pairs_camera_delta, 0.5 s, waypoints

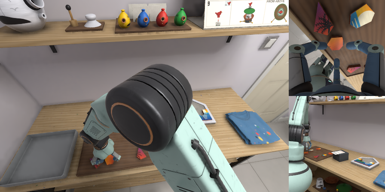R -184 310 624, 1 71 70, 77 -45 45, 54, tips 0 -35 137, 30 17 136, -31 17 136. Base. Head -8 45. Camera 717, 0 -71 -71

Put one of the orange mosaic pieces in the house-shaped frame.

position x=-1 y=+27 z=+29 rotation rx=+0.0 ry=-0.1 rz=+0.3 grip=+1 thumb thumb_x=+0 thumb_y=+0 thumb_z=+0 index index_x=+0 index_y=+0 index_z=+1 middle middle_x=+0 middle_y=+0 middle_z=+0 | base forward=+0 left=+0 turn_left=+0.0
